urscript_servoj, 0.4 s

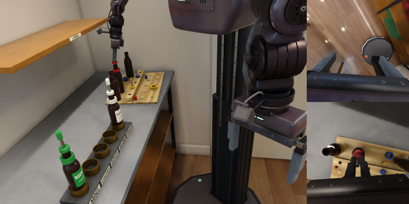R joints 63 130 -114 102 -28 8 93, 112 -643 224, 21 -12 -97, -48 -88 0, 10. L joints -29 98 14 125 -74 -3 127, 335 365 297, 0 0 -100, 0 -100 0, 110. Torso joints 930. Base. Camera 678 529 637, -49 -72 -49, -79 61 -11
servoj([1.0959, 2.2665, -1.9925, 1.7875, -0.4903, 0.1319, 1.6186]) # right
rq_move(231) # right
servoj([-0.5002, 1.7094, 0.2399, 2.1774, -1.2843, -0.0472, 2.2212]) # left
rq_move(0) # left
set_torso([0.930])
set_base([0.000, 0.000, 0.0000])

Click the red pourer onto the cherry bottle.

servoj([1.1197, 2.2277, -2.0485, 1.7570, -0.4535, 0.1201, 1.6198]) # right
rq_move(254) # right
servoj([-0.5044, 1.7148, 0.2419, 2.1774, -1.2802, -0.0450, 2.2239]) # left
set_base([0.000, 0.000, -0.0001])
